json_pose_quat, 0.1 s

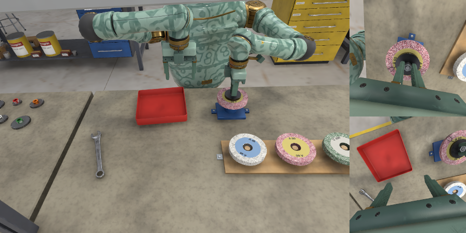R 381 -191 219, -1 0 -100, 29 96 0, 85. L 408 20 118, 0 0 -100, 96 -27 0, 18. Base. Camera 1036 -335 678, -70 12 -71, 22 97 -6
{"right": {"position": [0.381, -0.191, 0.219], "rotation": [0.004, -0.147, -0.989, 0.001], "gripper": 0.085}, "left": {"position": [0.408, 0.020, 0.118], "rotation": [0.000, -0.795, -0.606, -0.001], "gripper": 0.018}, "base": [0.000, 0.000, 0.000]}

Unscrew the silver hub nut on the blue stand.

{"left": {"position": [0.407, 0.020, 0.118], "rotation": [0.001, -0.728, -0.686, -0.001], "gripper": 0.000}}
